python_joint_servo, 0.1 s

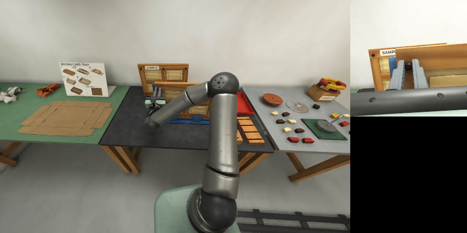R joints 22 49 61 124 19 -101 131, 619 145 299, 95 -20 22, -21 -98 0, 13. Torso joints 514. Base. Head -9 47. Camera 11 137 705, 67 -11 -73, -16 -99 0
arm.servo_j([0.380, 0.855, 1.068, 2.172, 0.340, -1.758, 2.284])
arm.gripper.move(0.013)
torso.move(0.514)
base.move(0.000, 0.000, 0.000)
head.move(-0.159, 0.819)

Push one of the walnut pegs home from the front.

arm.servo_j([0.380, 0.861, 1.060, 2.150, 0.331, -1.737, 2.280])
arm.gripper.move(0.000)
